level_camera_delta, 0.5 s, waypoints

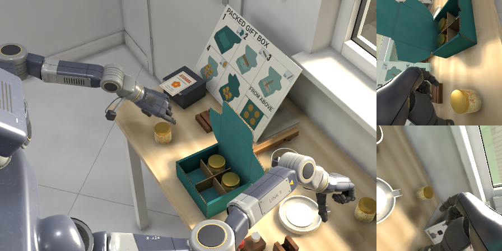R 377 1141 749, 27 91 -32, 77 0 64, 51, tips 15 1 124, 15 92 125, 7 43 74, -10 40 66, -21 39 59. L -104 1202 1141, 18 91 38, -91 0 42, 50, tips 15 -2 124, 15 -91 125, 6 -43 74, -10 -40 66, -21 -39 59. Base. Camera 2104, -1 74 68, 100 1 0

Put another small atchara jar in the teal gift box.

R500499500500500500499t500500500i500500500m500500500r500500500l500500500 L500553502500500500488t500495501i500504501m500500500r500500500l500500500 B500500500
